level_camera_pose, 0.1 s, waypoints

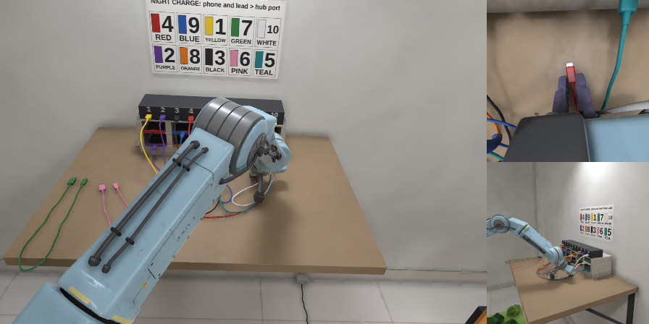R 63 594 812, -15 79 59, 97 0 25, 11. Camera 609, 3 56 83, 100 -5 0
R516649453485579559597500525011

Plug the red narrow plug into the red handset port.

R514645452485579559597500524000
